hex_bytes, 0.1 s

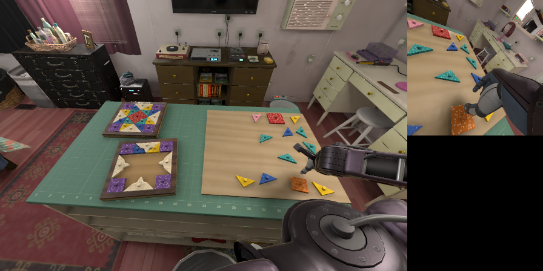R 361 493 291, -10 99 8, 79 3 62, 17, tips 13 19 104, 13 60 105, 5 37 62, -8 33 55, -18 33 50. Base. Head -28 48. Camera 1422, 0 74 67, 100 0 0

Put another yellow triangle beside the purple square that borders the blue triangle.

74C84D8097E27C38F3C92800800800800800800800800800800800800800800800800800800800800
